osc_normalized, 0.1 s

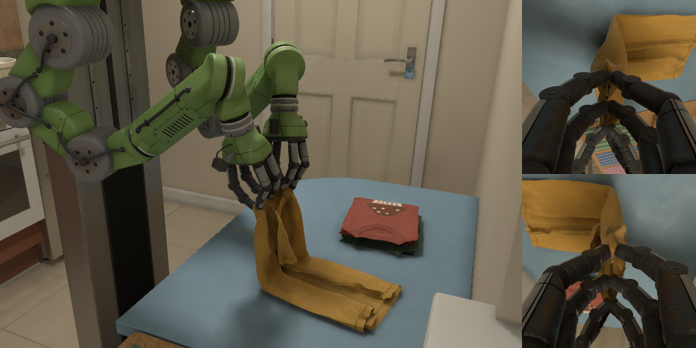R 391 -42 189, 17 24 -95, -98 0 -18, 1, tips 18 -4 148, 18 13 147, -18 5 147, -18 -5 147. L 391 48 190, 17 -24 -95, 98 0 18, 0, tips 18 8 148, 18 -8 148, -18 -6 147, -18 4 148. Base. Camera 861 -765 574, -51 78 -36, 84 55 0

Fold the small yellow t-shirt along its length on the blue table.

[0.040, -0.001, 0.005, 0.002, 0.011, 0.000, 1.00, 0.000, 0.000, 0.000, 0.000, 0.000, 0.000, 0.000, 0.000, 0.000, 0.000, 0.000, 0.000, 0.039, -0.002, 0.007, 0.002, 0.010, 0.000, 1.00, 0.000, 0.000, 0.000, 0.000, 0.000, 0.000, 0.000, 0.000, 0.000, 0.000, 0.000, 0.000, 0.000, 0.000, 0.000]
